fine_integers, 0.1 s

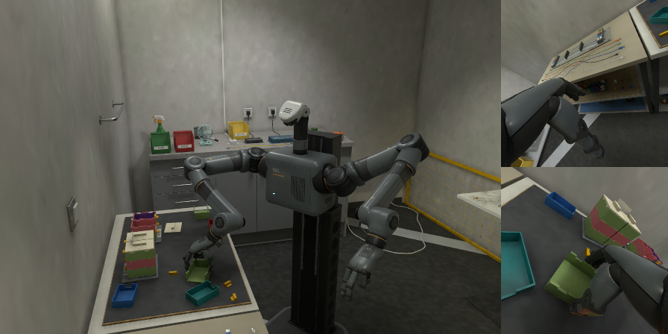R 542 -124 863, -1 0 -100, 53 -85 0, 75, tips 17 2 123, 28 93 125, 6 93 125, -13 40 66. L 421 468 975, 0 0 -100, -100 9 0, 96, tips 17 13 122, 29 -106 123, 6 -107 125, -13 -40 67. Base. Camera 1412 898 1681, -72 -63 -29, -65 76 -1
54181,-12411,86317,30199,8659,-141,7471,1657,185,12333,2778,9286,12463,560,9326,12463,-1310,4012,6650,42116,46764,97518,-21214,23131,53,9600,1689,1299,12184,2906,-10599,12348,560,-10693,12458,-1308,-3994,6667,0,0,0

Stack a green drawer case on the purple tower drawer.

54146,-12398,86339,30197,8679,-141,5880,1758,2485,12233,2778,8686,12563,560,8826,12463,-1310,4012,6450,42115,46733,97536,-21220,23130,51,9600,1693,1265,12196,2906,-10599,12348,560,-10693,12458,-1300,-3995,6656,2,-1,1
